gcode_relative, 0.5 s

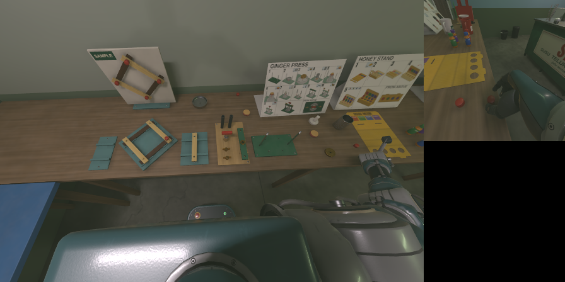R 325 -826 28, 49 -29 -82, -51 -86 0, 21, tips 15 22 125, 15 72 125, 7 43 74, -10 40 66, -21 39 59. Base. Head -4 62. Camera 116 -12 725, 47 -2 -88, -6 -100 0

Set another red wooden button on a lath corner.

G91 G1 X0.7 Y0.1 Z-10.6 A0.0 B0.0 C0.0 S20.4
M100 (thumb) -0.5 1.6 -1.0
